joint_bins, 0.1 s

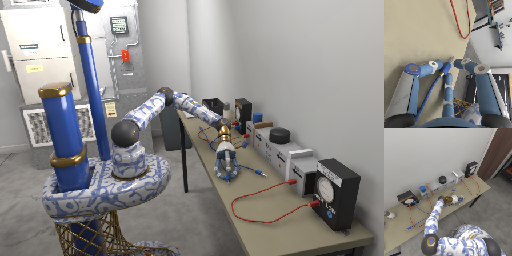R joints -61 76 -71 108 16 52 154, 454 -120 20, -17 -83 -54, -90 -9 42, 26, tips 0 -20 146, 19 11 146, -18 11 147. Torso joints 462. Base. Camera 165 -1058 610, 15 92 -36, 98 -18 -5

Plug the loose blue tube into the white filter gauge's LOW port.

128 128 128 128 128 128 128 32 128 129 127 128 128 128 128 128 128 128 128 128 128
